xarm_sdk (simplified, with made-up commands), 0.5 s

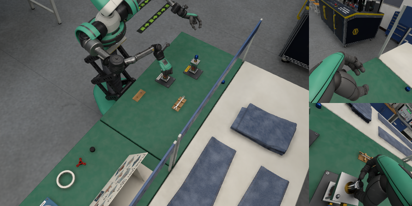R 523 39 127, 0 0 -100, 98 -19 0, 0, tips 18 35 106, 19 55 108, 7 44 65, -10 42 58, -21 41 53. L 524 454 270, 70 -26 -67, -34 -94 1, 30, tips 15 -24 124, 24 -69 125, 6 -70 125, -10 -40 66, -21 -40 59. Base. Camera 1119 -1020 1574, -30 46 -84, 82 57 2
right.set_servo_cartesian([522.9, 39.0, 126.8, -180.0, -0.1, 79.0])
right.set_gripper_position(0)
right.move_thumb(17.6, 34.6, 106.0)
right.move_index(19.3, 55.0, 107.8)
right.move_middle(6.6, 44.4, 65.3)
right.move_ring(-9.9, 42.2, 57.9)
right.move_little(-21.4, 41.2, 52.9)
left.set_servo_cartesian([524.5, 453.7, 270.4, 179.4, -48.0, -19.7])
left.set_gripper_position(266)
left.move_thumb(15.1, -24.3, 124.2)
left.move_index(24.0, -69.1, 125.3)
left.move_middle(5.9, -69.7, 125.2)
left.move_ring(-9.8, -39.9, 66.0)
left.move_little(-21.1, -39.5, 59.3)
base.move(0.0, 0.0, 0.0)

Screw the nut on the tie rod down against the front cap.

right.set_servo_cartesian([522.3, 38.6, 128.2, -179.5, 0.2, 83.0])
right.set_gripper_position(7)
right.move_thumb(17.7, 33.4, 106.0)
right.move_index(19.5, 55.8, 107.9)
right.move_middle(6.5, 44.3, 64.2)
right.move_ring(-9.9, 42.1, 57.5)
right.move_little(-20.9, 41.2, 52.8)
left.set_servo_cartesian([524.7, 453.5, 270.4, 179.5, -48.0, -19.7])
left.set_gripper_position(269)
left.move_thumb(14.4, -24.6, 124.0)
left.move_ring(-9.9, -39.8, 65.9)
left.move_little(-20.8, -39.6, 59.4)
